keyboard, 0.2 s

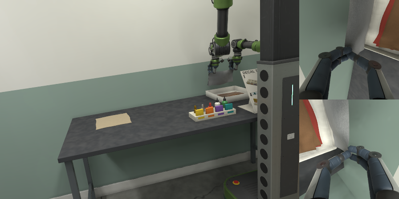R 697 315 1983, -14 77 62, -18 -64 75, 0, tips 0 -4 141, 12 6 144, -12 7 144. L 499 314 1934, -14 77 63, 18 64 -75, 0, tips 0 3 141, 12 -2 142, -12 -7 144. Base. Camera 1331, -3 25 97, 99 12 0

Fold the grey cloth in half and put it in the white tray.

R> d1 f8 s1 L> d1 f8 s1
